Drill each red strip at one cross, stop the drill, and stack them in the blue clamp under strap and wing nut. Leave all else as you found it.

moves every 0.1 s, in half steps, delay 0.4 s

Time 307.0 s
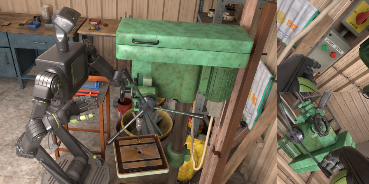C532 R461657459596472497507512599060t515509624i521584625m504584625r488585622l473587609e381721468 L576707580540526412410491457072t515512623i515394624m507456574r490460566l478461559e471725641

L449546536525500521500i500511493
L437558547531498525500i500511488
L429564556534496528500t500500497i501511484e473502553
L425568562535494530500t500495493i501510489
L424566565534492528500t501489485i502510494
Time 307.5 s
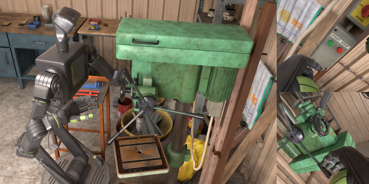C532 R461657459596472497507512599060t515509624i521584625m504584625r488585622l473587609e381721468 L571713583538536415411488456051t515498626i515407626m507456574r490460566l478461559e469726645

L422560570534490528500t500490484i501509499
L423554574535488525500t501491489i501505500
L422550576534486523500t500491495i500503500
L421546579532486522500t500495499e461490549
L418540584531486520500t500500499i501504499m500500499r500500499l500499499e459486551
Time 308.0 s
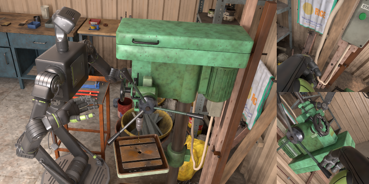C532 R461657459596472497507512599060t515509624i521584625m504584625r488585622l473587609e381721468 L552732599528569433418482446033t516489618i516426608m507456574r490460566l478461559e461727658

L418534584533484520500t500501500i500501500m499500501r500499500l500499500e459486550
L418524584532484518500t501496500i500499500r500500501e462482546
L420516583532484516500m500500501r500500501l501500501
L430512575526486514500t500500499i500501500
L441510565524488512500t500499499i500504499m500500498r500500498l501500499
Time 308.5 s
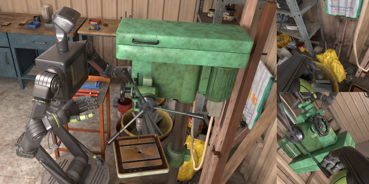C532 R461657459596472497507512599060t515509624i521584625m504584625r488585622l473587609e381721468 L531746621519590461429485431019t516478607i517433608m507456574r490460566l478461559e450726671

L456508548519490510500i500501500m500500499r500500499l500501500
L470506533513494506500t500496499i500502499m500500499r500500498l500500499
L485502516t500499501i499498501m500500501r500500501l500500501
Lt500500501r500500501
L500500500
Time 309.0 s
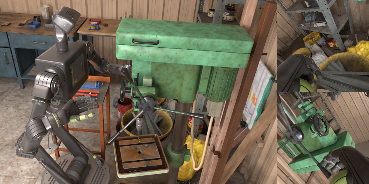C532 R461657459596472497507512599060t515509624i521584625m504584625r488585622l473587609e381721468 L511751643509599489441497419016t517476606i517434607m506456574r490460566l479461559e440721682

Li500499500
hold
hold
hold
L502500499
